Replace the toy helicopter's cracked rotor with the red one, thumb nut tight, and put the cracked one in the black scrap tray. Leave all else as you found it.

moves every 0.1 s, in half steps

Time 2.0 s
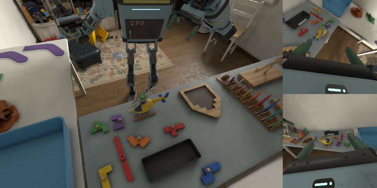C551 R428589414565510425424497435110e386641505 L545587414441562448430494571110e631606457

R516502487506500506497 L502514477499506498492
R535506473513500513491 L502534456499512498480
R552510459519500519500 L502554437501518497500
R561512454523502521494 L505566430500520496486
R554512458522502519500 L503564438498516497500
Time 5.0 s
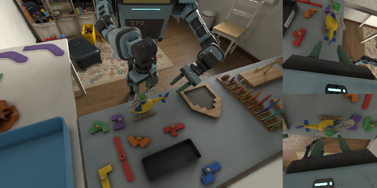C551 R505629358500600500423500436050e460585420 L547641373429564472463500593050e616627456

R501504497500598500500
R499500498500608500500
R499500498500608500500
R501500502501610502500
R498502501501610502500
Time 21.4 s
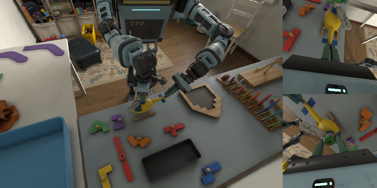C551 R506641357500600500483500401041e463589420 L537652371428564472463500593006e622605447

R500500500500608500500
R500502500501608502500
R500500500501608502500
R500500500501608502500e505506504
R500500500499608503500
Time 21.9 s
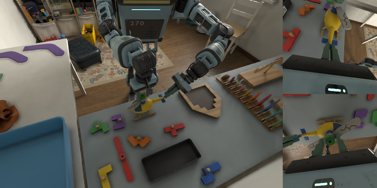C551 R506641357500600501408500461041e463590420 L537652371428564472463500593006e622604447

R500502500499608503500
R500500500500608500500
R500500500500608500500
R500500500501608502500
R501502502501608502500
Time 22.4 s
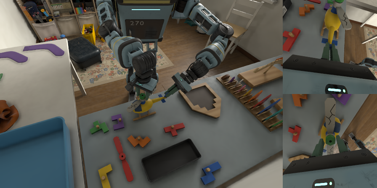C551 R506641356500600500418500557041e463591421 L537652371428564472463500593006e622604447

R501500502501608502500
R498500501501610502500
R500500500499610503500e507508503
R500502500499608503500
R500500500501600502500
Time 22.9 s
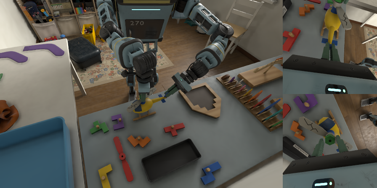C551 R506641356500600500504500600041e464593421 L537652371428564472463500593006e622604447

R498500501500564500500
R500500500500524500500
hold
R500500500500498500478
R500500500
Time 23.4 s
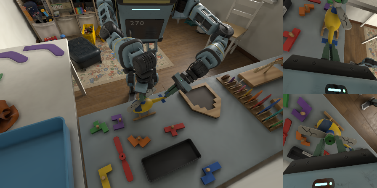C551 R506641357500600500523500597030e464593421 L537652371428564472463500593006e622604447

hold
hold
R500500500500494500500
R500500500500456500500
R500500500499414498500
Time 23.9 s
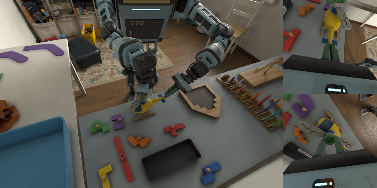C551 R506641357500600500510500600029e464593421 L537652371428564472463500593006e622604447

R499500498499396498500
R499500498501392497500
R499498498501392497500
R501498497501392497500
R501498497501392497500
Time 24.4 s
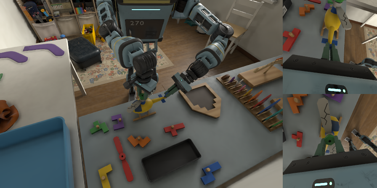C551 R506641357499600500422499563029e464591421 L537652371429564472463500593006e621604447

R500498500501390497500
R500498500501390497500
R502498499501392497500
R502498499501392497500
R502498499502392496500
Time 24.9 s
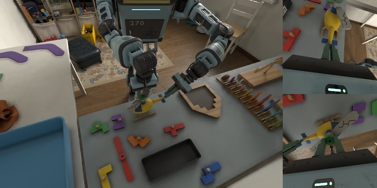C551 R506641357499600500409499458029e463590420 L537652371428564472463500593006e622604447

R502498499502392496500
R503498501502390496500
R503498501501390494500
R503498501502392496500
R503498501502392496500
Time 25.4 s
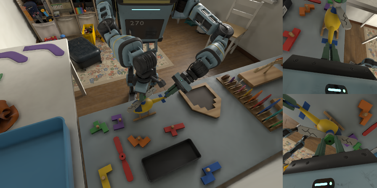C551 R505641356499600499486499401029e462589420 L537652371428564472463499593006e622604448

R503498501502390496500e504504502
R503498501502390496500
R502498503502392496500
R502498503502392496500
R502498503503392498500
